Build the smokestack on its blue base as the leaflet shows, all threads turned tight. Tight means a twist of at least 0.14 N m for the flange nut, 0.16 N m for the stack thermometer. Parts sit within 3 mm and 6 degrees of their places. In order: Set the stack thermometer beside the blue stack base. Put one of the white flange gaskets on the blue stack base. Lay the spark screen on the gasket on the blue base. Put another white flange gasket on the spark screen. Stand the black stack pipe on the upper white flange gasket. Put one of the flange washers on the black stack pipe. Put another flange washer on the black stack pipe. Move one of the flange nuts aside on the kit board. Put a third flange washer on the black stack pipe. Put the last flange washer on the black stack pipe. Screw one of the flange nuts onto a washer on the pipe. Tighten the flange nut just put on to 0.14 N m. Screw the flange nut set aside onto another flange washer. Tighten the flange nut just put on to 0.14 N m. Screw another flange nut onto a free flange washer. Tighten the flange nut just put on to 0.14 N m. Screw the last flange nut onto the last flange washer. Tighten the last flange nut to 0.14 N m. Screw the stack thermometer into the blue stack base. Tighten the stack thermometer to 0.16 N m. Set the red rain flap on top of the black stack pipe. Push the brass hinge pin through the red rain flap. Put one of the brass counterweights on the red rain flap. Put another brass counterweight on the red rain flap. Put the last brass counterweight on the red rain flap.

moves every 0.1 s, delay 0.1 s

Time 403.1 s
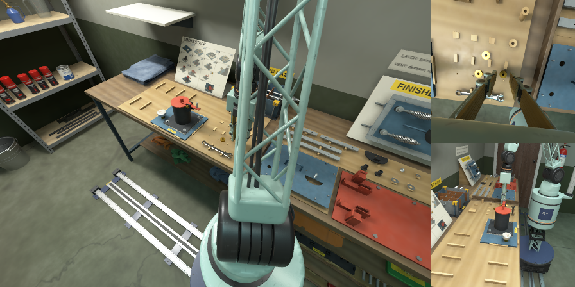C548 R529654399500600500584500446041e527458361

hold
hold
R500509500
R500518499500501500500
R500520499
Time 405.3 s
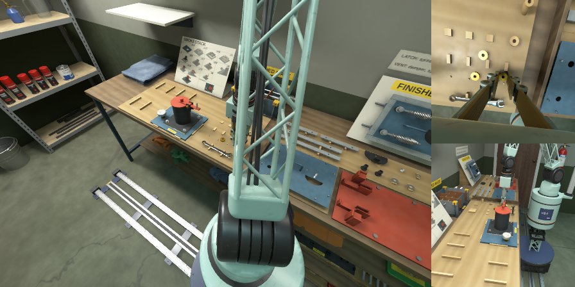C548 R529662398500600500584500445024e527463370

R494477504500502500500
R485471508500513500500
R476473514500526500500
R468472518500533501500
R465469519500534501500
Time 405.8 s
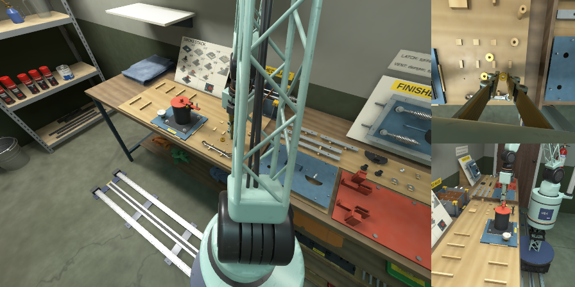C548 R522650402501600500567499426024e520456357

R464468520500534501500
R463469521500534502500
R463469521501534502500
R464469520501534502500
R463469521501535502500
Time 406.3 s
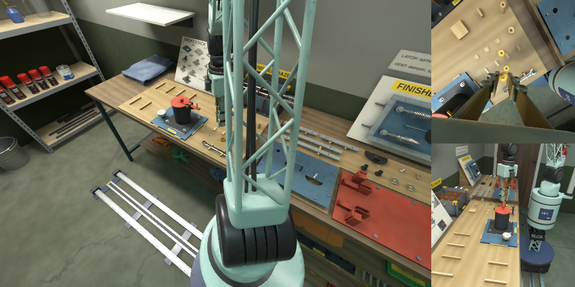C548 R503633413502600500512500401024e511451346

R463468521500536502500
R463469520500534502500
R466471519500532502500
R475481515501524502500
R486492509501513502500
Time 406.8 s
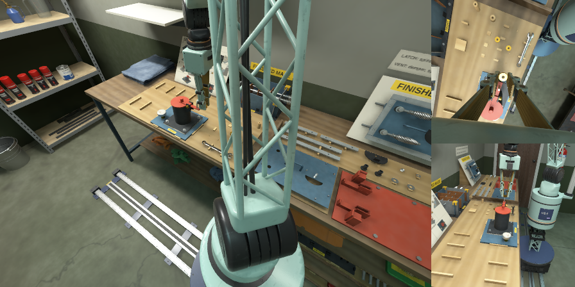C548 R485617422501600499453500412024e506450342

R494500504501505502500
R497501501500503501500
hold
hold
hold
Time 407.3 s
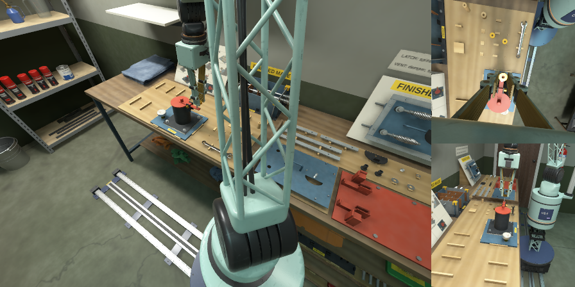C548 R483617424500600500445500416024e505450342

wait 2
R496500504
R493500507
R492501507
R494502504
R496502502
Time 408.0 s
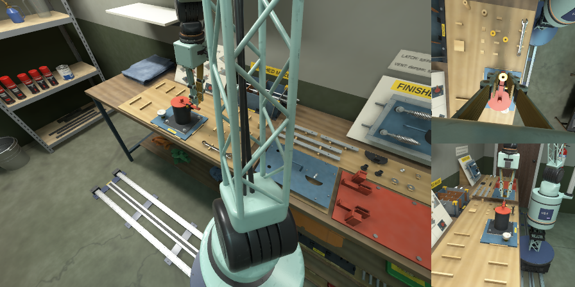C548 R480617426500600499445500416024e504451344

R499502501
R500502500
R500503500
R500505500
R500506500
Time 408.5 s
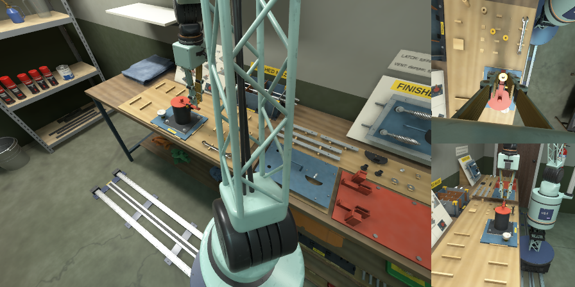C548 R479618426500600500445500416024e503452346

R500507500
R500508500
R500509500
R500509500
R500508500
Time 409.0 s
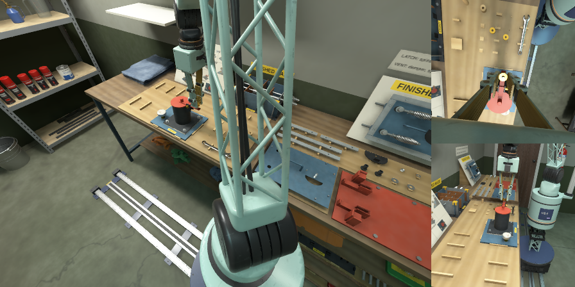C548 R479622426500600500445500416024e502453349

R500508500
R500505500
hold
hold
R500500500500500500512
hold
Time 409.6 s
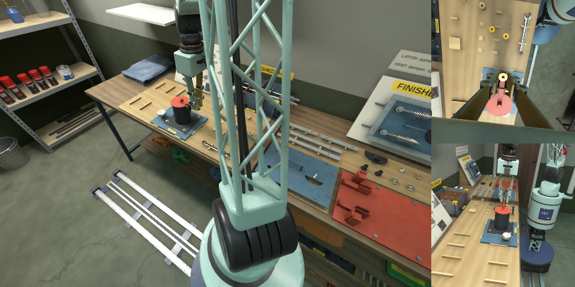C548 R479625426500600500445500416024e502454350

hold
hold
hold
hold
R505492497
R512488492500500500504
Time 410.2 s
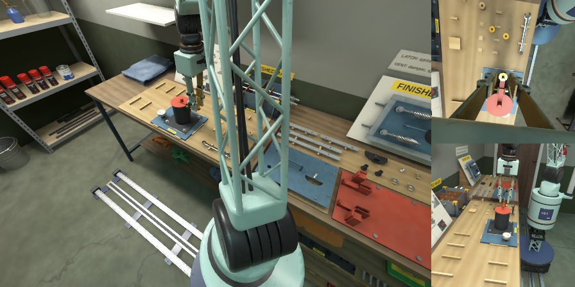C548 R480624426500600500445500416037e502453349

R526497483
R539514477
R547523473
R548524471
R543531473
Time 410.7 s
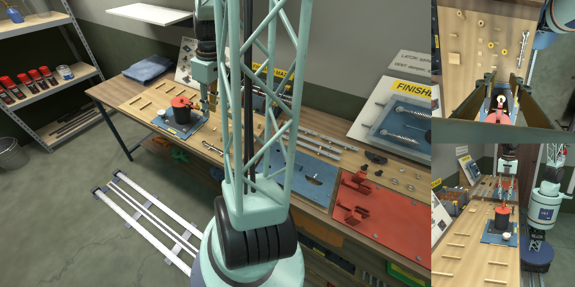C548 R497629416499600500445499416041e509451345

R537539477
R526546484
R517547490
R507536495
R502521498
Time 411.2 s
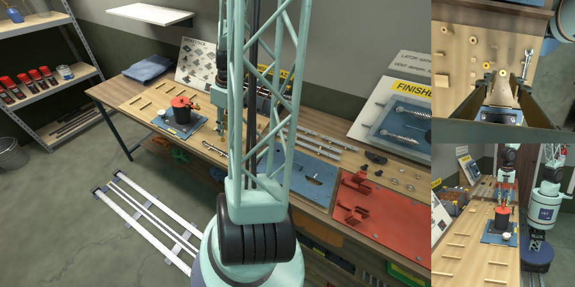C548 R512651407499600499445499416041e516458361

R500509499
R500505501
R500503501
R500501500
hold
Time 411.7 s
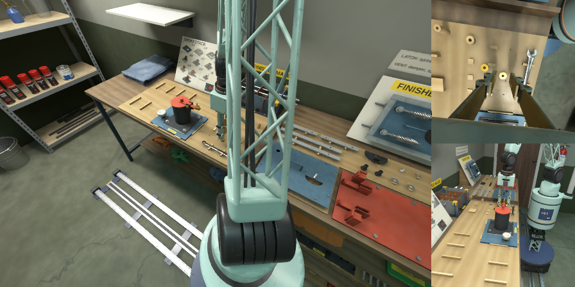C548 R512654407500600500445500416041e515460364

hold
hold
R500509500
R500518500
R500520500
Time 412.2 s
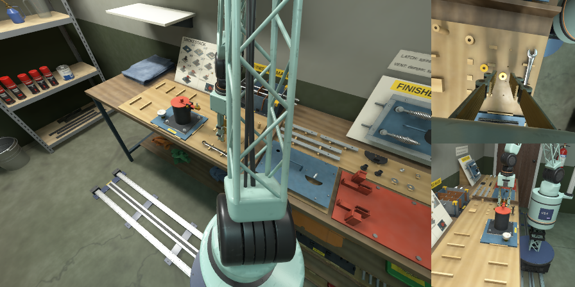C548 R512658407500600499445500416041e515462368

R500514499
R500507500501500500500
hold
hold
R500500499500500500479
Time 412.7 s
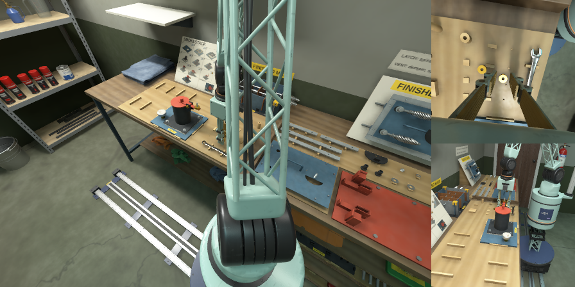C548 R512662407500600500445500416041e515465372

hold
hold
hold
R500500500500500500493
hold
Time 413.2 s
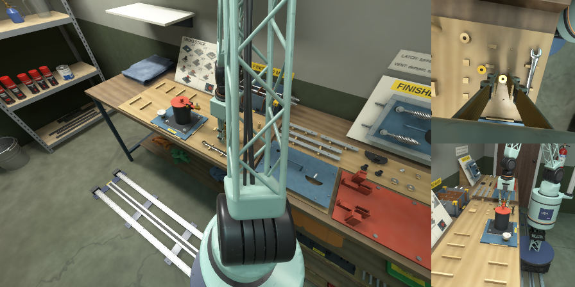C548 R512662407500600500445500416023e515465372

hold
hold
R498489501
R495476503
R486463508
R476458515500499500500
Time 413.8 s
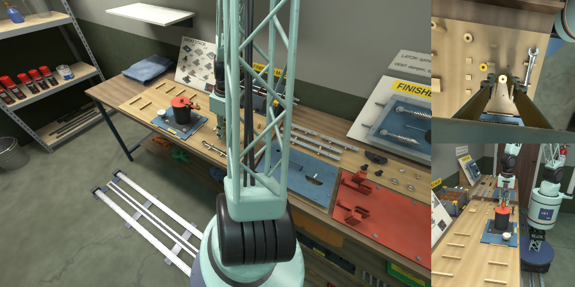C548 R509653409500600501445501416023e513459363

R470453518
R468452520
R468452520
R468453520
R470455518
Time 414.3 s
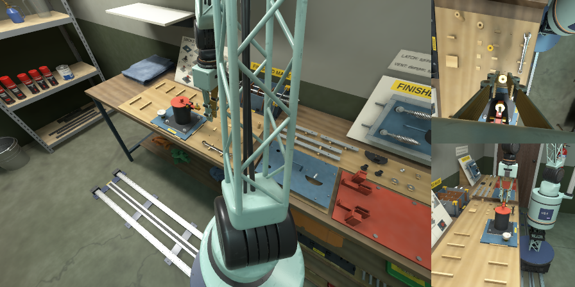C548 R493628418501600500446501416023e508451346

R473461516
R481475511
R489489507
R495498504
R498499502
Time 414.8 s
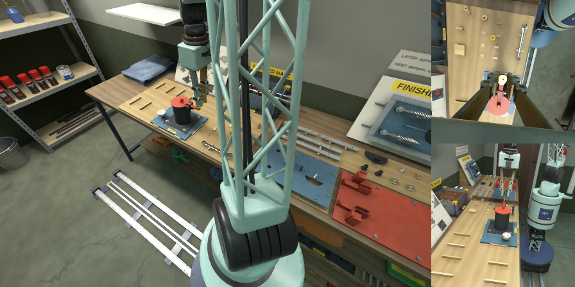C548 R485617423500600500446500416023e506450342

R499499501
hold
hold
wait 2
R495500504
R491500506
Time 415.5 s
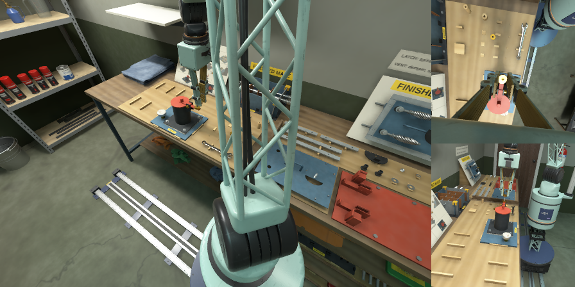C548 R484617423500600500446500416023e506450342

R490501507
R493502504
R496502502
R499502501
R500503501
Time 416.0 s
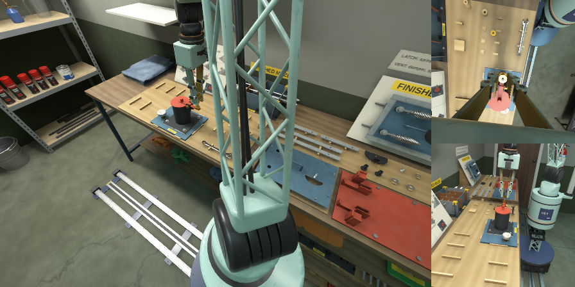C548 R480617426500600500446500416023e504451344

R500504500
R500505500
R500506500
R500507500
R500507499
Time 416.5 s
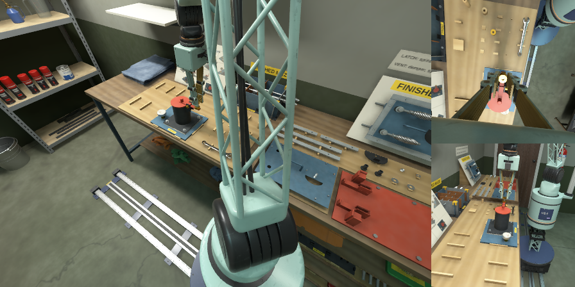C548 R480620426500600500446500416023e503452346

R500508499
R500508500
hold
R500501500
hold
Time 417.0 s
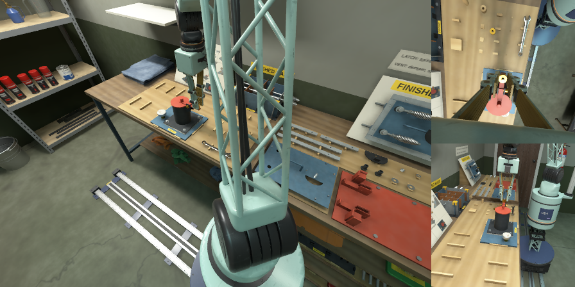C548 R480623426500600500446500416023e503453348

hold
R500500500500500500513
hold
hold
hold
hold
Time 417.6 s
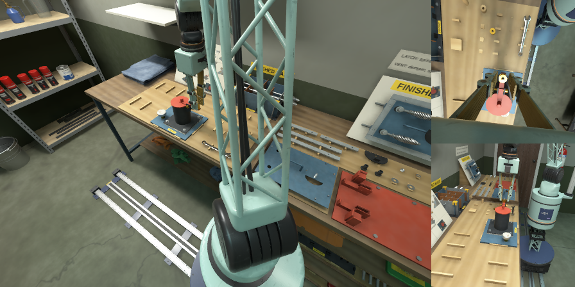C548 R480623426500600500446500416036e503453348

hold
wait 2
R500489500
R502477500
R511465498
R522467496500503500500
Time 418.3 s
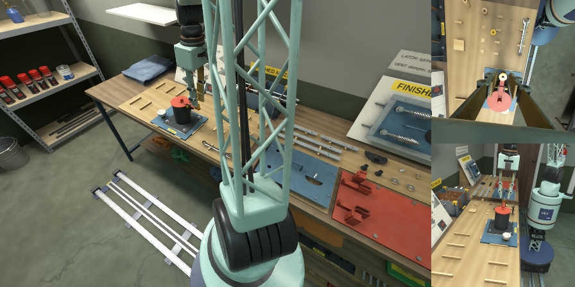C548 R482615425500600501446501416036e505450342

R536487494499512500500
R546511494499520500500
R551528494499522499500
R550532492500520499500
R547536492500520498500
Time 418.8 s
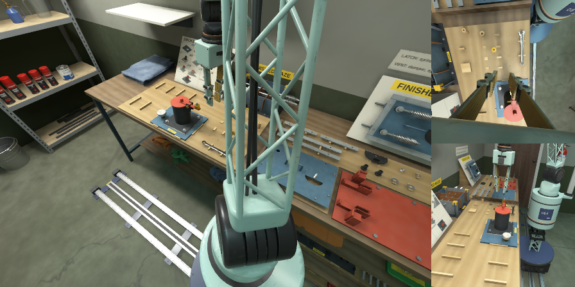C548 R504619422498600500424499436036e515449342

R545541494500521498500
R537546495500516498500
R530551495500509498500
R519552496
R511548498
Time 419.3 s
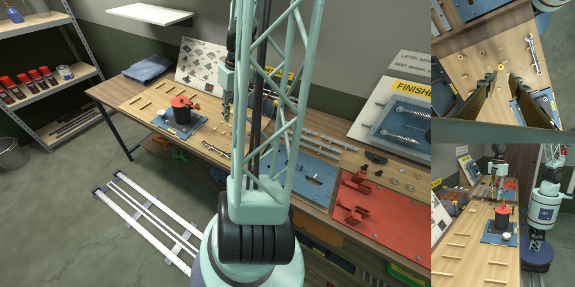C548 R522643420498600499411498455036e523457360

R505536499
R502521500
R500509499
R500505499
R500503500
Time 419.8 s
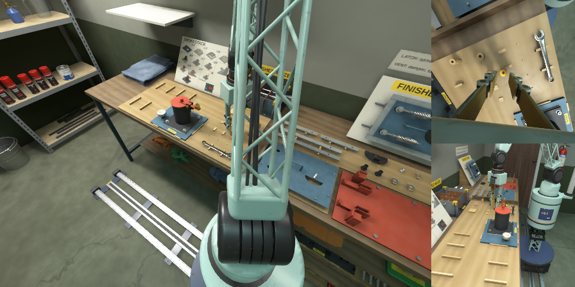C548 R523654420500600500411500455036e523463369

hold
hold
hold
hold
R500503500500494500504
R499507500500489500500
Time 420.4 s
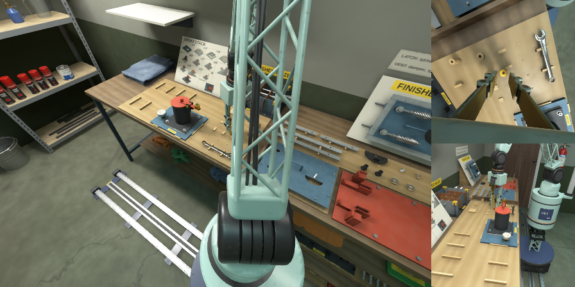C548 R523654420500600500411500454036e523463370

R499512500500488500500
R499514500500490500500
R500514500500494500500
R500512500
R500506500
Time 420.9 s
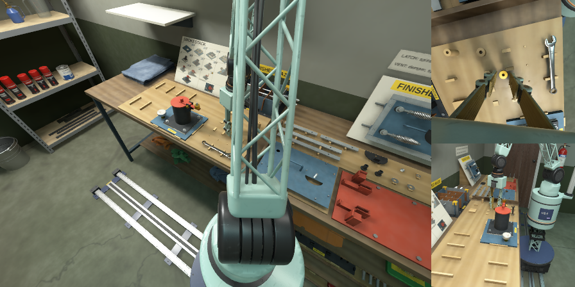C548 R523661420500600500420500440040e523467376

R500502500
hold
R500500500500500500479
hold
hold
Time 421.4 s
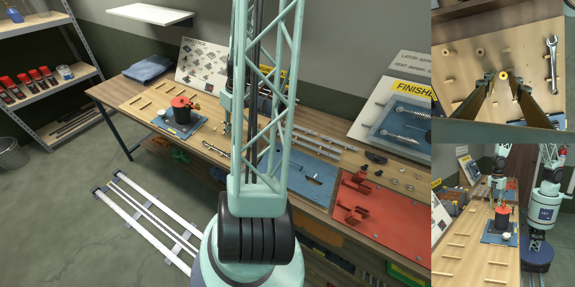C548 R523662420500600500420500440036e523468376

hold
hold
hold
R500500500500500500491
hold
hold
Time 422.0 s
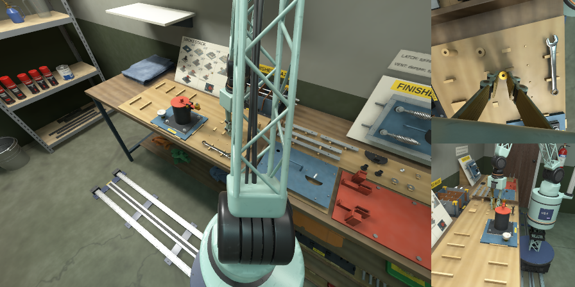C548 R523662420500600500420500440024e522468376

hold
hold
R500486500
R498470501
R491452501
R481445503500499500500
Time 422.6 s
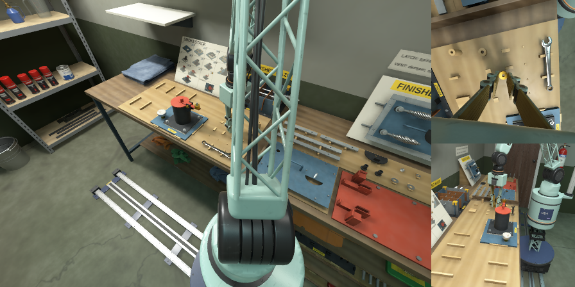C548 R521651420500600501420500440024e521461366

R467445503499493500500
R455451506499486500500
R447459507499484500500
R444462507499485501500
R444465507499486502500
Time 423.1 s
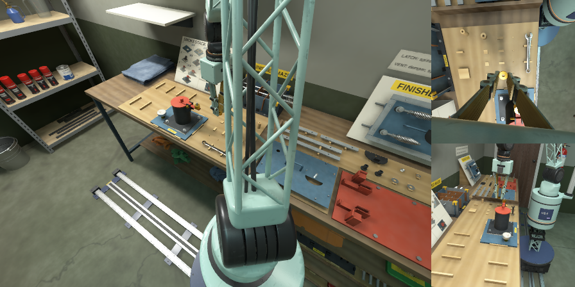C548 R499626423503600501434502425024e510451347

R448468507499487503500
R463479505499491503500
R479492503499495503500
R490500502500497502500
R495501500
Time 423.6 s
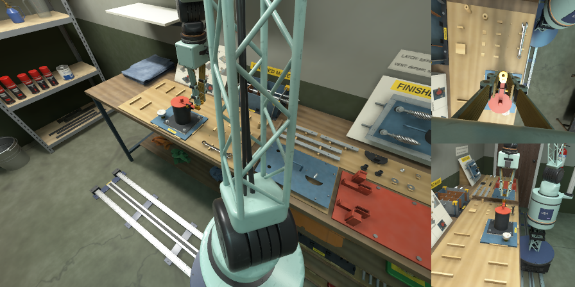C548 R482616425501600500446500416024e505450343

hold
R500500500500500501500
hold
hold
hold
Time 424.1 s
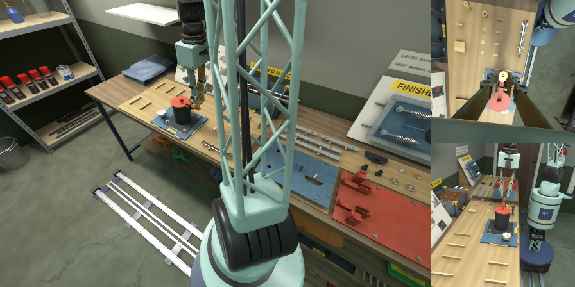C548 R482617425500600500446500416024e505450343

R495500503
R491500506
R491500506
R494501505
R497501503
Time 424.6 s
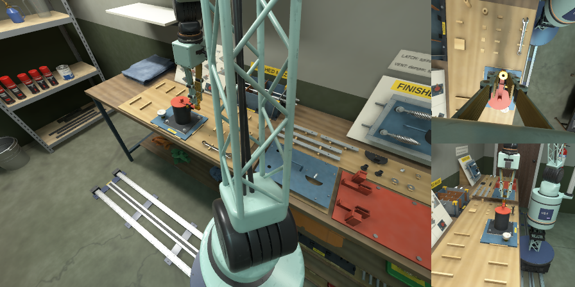C548 R479617427500600500446500416024e503451345

R498502501
R500503500
R500504500
R500505500
R500506500
